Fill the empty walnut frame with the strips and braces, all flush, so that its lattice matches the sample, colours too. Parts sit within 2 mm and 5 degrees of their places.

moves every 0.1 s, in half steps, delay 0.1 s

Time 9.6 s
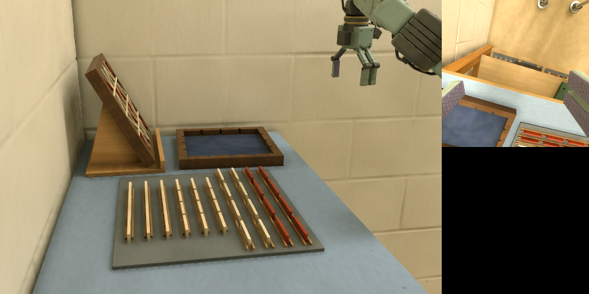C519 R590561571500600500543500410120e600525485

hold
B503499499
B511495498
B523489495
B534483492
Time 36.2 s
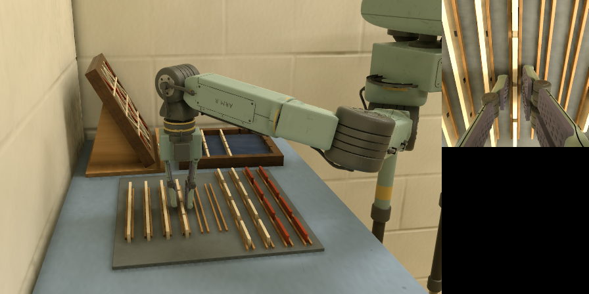C519 R480606478500600500599500516018e556558432

R500500500500500500482
hold
hold
hold
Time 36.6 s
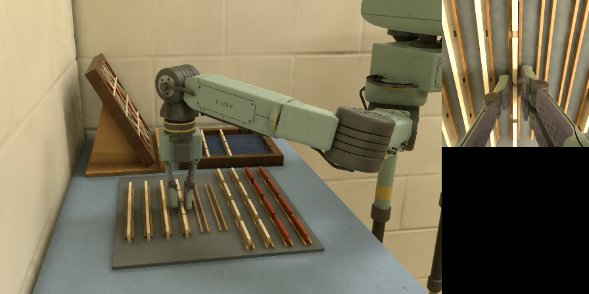C519 R480606478500600500599500516007e556558432

hold
hold
hold
hold
R499490501
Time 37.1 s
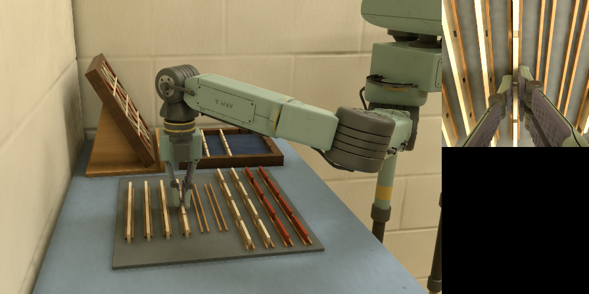C519 R480606478500600500599500516006e556558432

R500478503
R506462514
R512450530
R523448561500502500500
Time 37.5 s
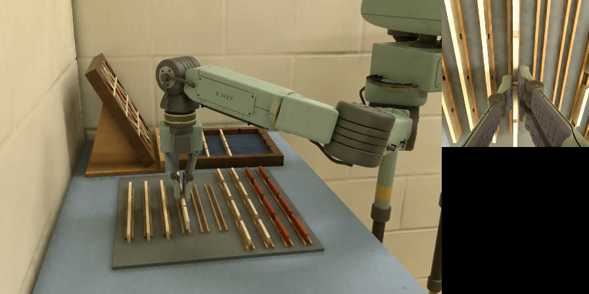C519 R481599482500600500599500516006e556555434

R533456585
R539466602
R540474606
R541482608501502499500
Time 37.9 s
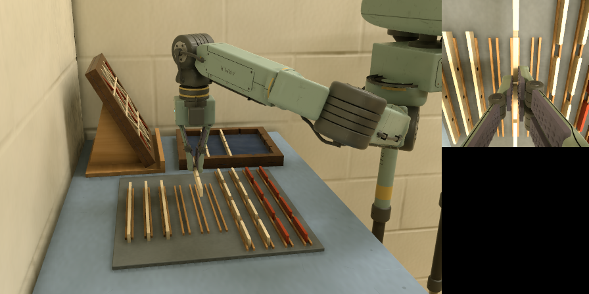C519 R488591501500600499599501515006e551548439

R541488608
R543490609501502499500
R543494609
R543496609500502500500
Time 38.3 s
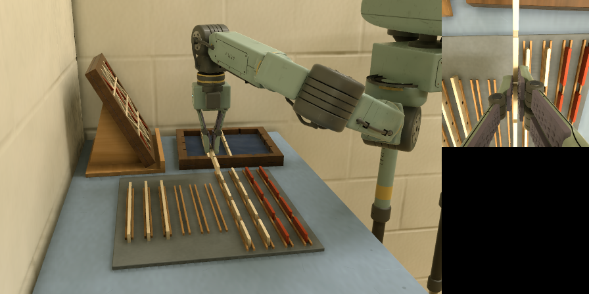C519 R497589523500600499599500514006e543543447

R541500608
R541502611501502499500
R541506608e443502567
R540508606503502500500e436520571
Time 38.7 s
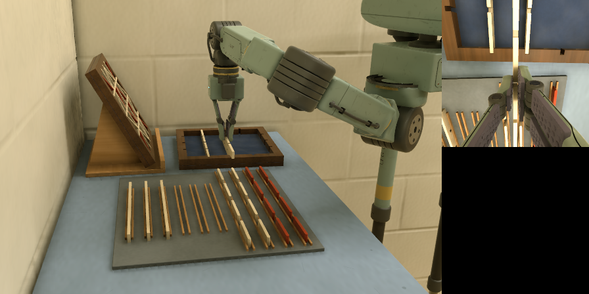C519 R505589543500600499599500513006e535539457

R541510611e440512581
R540514606
R541518605500502500500e452508591
R534522589e454530582
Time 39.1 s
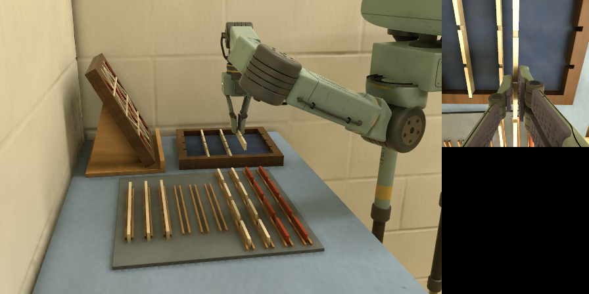C519 R514592568500600499599500512006e521540479

R528526571e464530566
R518526550e481512544
R511522531e490506527
R506516514e496506510
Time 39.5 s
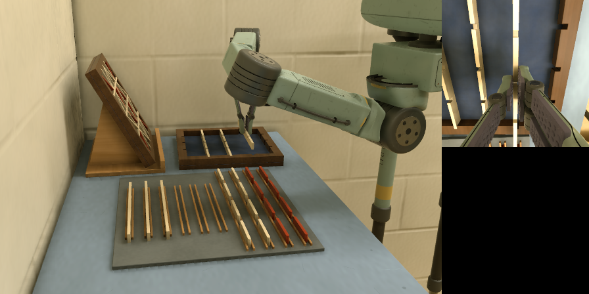C519 R519598579500600499599500511006e516544490

R501510504
hold
R500502500
hold
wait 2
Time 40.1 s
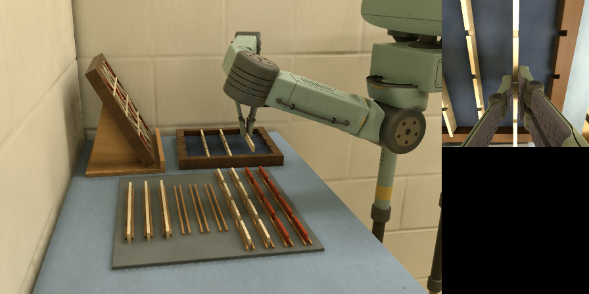C519 R519599580500600500599500511006e516545490

R499502501503502500500
R497506503504502501500
R497508503504500501500
R500508500
R503506500
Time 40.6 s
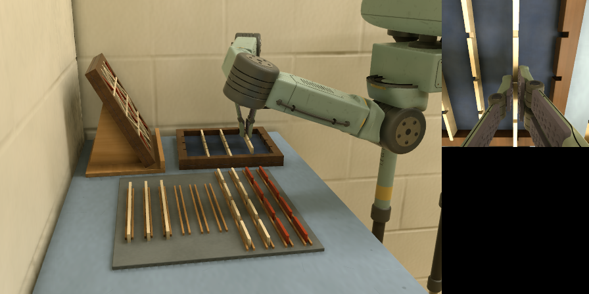C519 R519600580499600502599500511006e516546489

R506506500
R504506499
R501506496499500499500
R499506496496500499500
